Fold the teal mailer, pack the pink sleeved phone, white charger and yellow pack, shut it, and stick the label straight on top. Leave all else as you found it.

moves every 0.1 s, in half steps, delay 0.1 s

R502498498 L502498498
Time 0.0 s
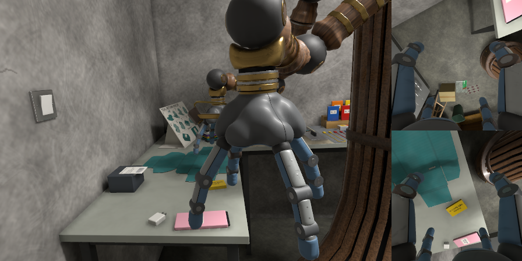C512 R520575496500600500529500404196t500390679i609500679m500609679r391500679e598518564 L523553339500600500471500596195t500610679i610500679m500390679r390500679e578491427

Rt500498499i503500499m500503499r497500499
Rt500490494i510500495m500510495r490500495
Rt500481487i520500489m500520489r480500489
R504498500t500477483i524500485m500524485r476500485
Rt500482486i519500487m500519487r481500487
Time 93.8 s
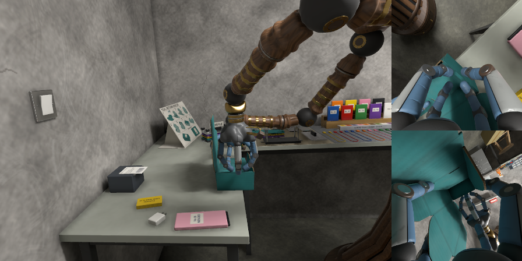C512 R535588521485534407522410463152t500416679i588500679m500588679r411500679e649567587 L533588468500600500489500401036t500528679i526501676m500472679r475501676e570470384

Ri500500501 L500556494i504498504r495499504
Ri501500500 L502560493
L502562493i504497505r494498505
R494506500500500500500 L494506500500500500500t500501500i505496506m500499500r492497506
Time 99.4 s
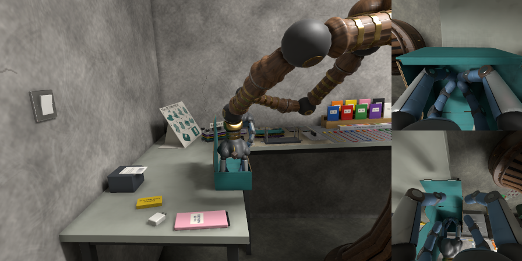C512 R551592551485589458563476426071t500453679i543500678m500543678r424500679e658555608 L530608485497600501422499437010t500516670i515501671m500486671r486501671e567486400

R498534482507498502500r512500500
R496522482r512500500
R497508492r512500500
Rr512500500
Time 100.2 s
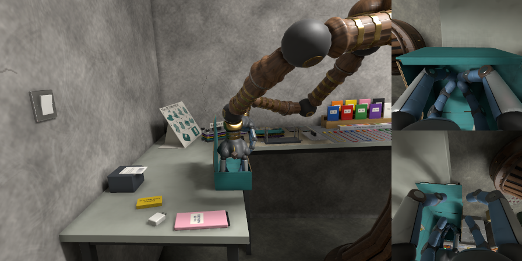C512 R550597547485591461563478426068t500456678i543500678m500543678r452500679e657557606 L530608485497600501422498437010t500516670i515501671m500486671r486501671e567486400

R483518459501502496500t500499501r503500501
R468508465t500497501r503500501
R454500472501502504500
R445498477501504508500
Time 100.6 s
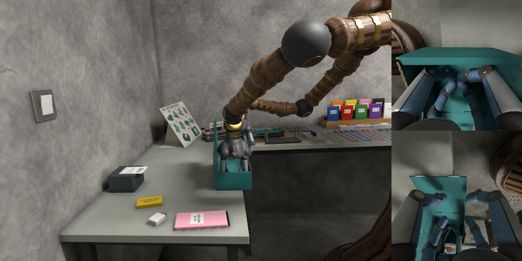C512 R544600540486591461562478425072t500454679i546500678m501546679r454500679e649556603 L530608485497600501422499437010t500516670i515501671m501486671r486501671e567486400

R452498466
R466498451499502504500
R478498438
R485500435m497501501e465494479
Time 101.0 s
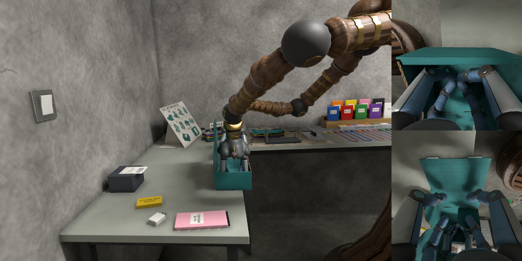C512 R536599532483591461562479424071t500454679i546500678m502544678r454500679e643555600 L530608485497600501422499437010t500516670i515501671m501486671r486501671e567486400

R489500445m496503501e469494484
R493500462502500499500e478498487
R505500507500500500500m499503501e504504501
R514502559496502501500e537508521
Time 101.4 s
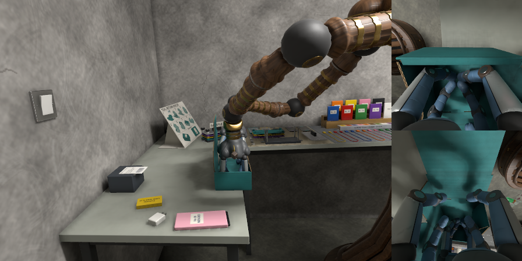C512 R534599522484591462562480424071t500454679i546500678m498545679r454500679e637554596 L530608485497600501422499437010t500516670i515501671m500486671r486501671e567486400

R519502589494504502500m501502500e553510530
R519504591494506500500m502502500e550508527
R508504571490518491500m502500500
R495502544484532478500m501499500
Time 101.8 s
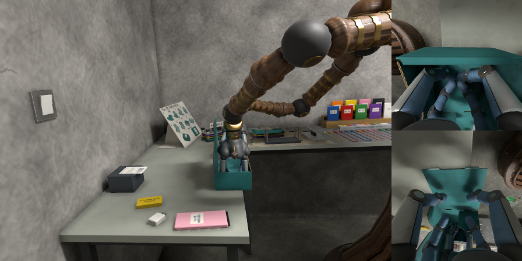C512 R538600542482589458556474421073t500454679i546500678m499547679r454500679e648556602 L530608485497600501422498437010t500516671i515501671m500486671r486501671e567487400

R482500526481540471500
R472500516482542468500
R458498500485540469500
R446496481488532472500
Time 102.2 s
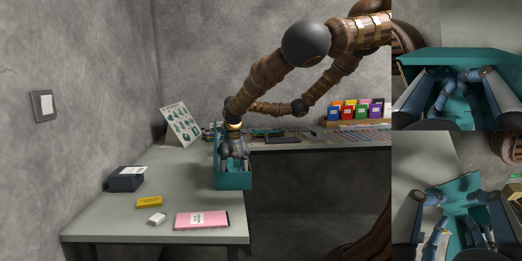C512 R531599545488586450521453414072t500454679i546500678m500546679r454500679e641554599 L530608485497600501422499437010t500516671i515501671m500486671r486501671e567486400

R467498467492520484500
R501500461497508499500
R533502467504498511500e535526498
R548504481509490518500
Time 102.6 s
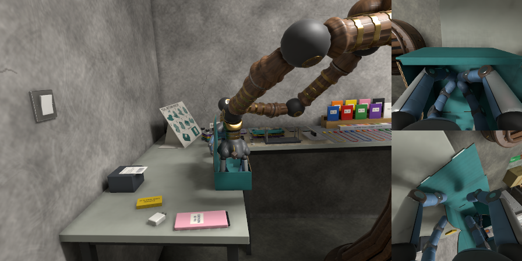C512 R530599538487585449512451414072t500454679i546500678m500546679r454499679e640555597 L530608485497600501422499437010t500516670i515501671m500486671r486501671e567486400

R548504491513478525500r500501500
R537502495517466530500
R519500487521456529500m504501500
R501498478524454525500r502502499
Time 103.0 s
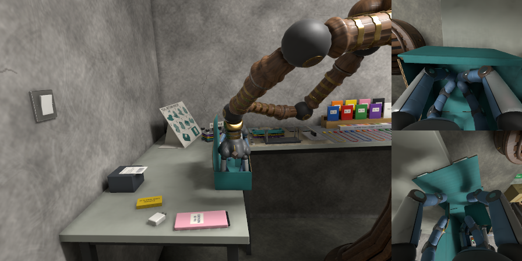C512 R538600537480588456541467415072t500454679i546500678m500545679r454496679e649559598 L531608486497600501422499437011t500516671i515501671m501485671r485501672e567487400

R491496463521460518500
R487494445516470509500r499506499
R485496440511480502500r497507500
R483500440506490498500m499502500r496505500e446478485
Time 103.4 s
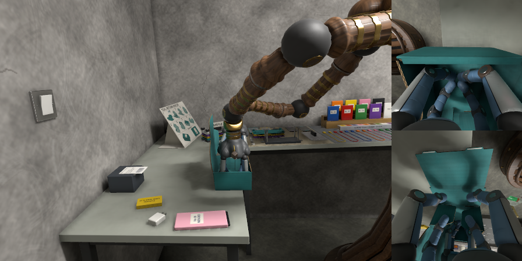C512 R536599530480590461560480423070t500454679i546500678m501544679r457499678e644556599 L530608486497600502422499437011t500516671i515501671m501485671r485501672e567486400

R486500441501496496500r496504501
R487500445501498496500
R493500475m499502501r497500501
R503500514m499502501r498499501
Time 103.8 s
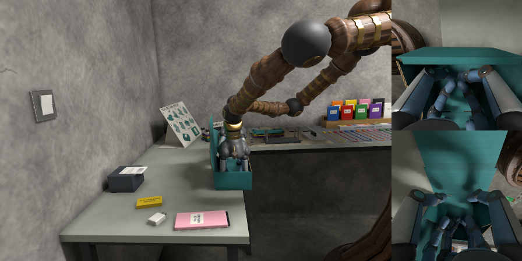C512 R533599518484591462562479425072t500454679i546500678m499546679r454504678e634553594 L530608486497600502422499437011t500516671i515501671m501485671r485501672e567486400

R510500545499502503500r498498501
R513502561499502504500m502501500r499497501
R515502565502502506500
R514502563501502504500m502500500r500497500
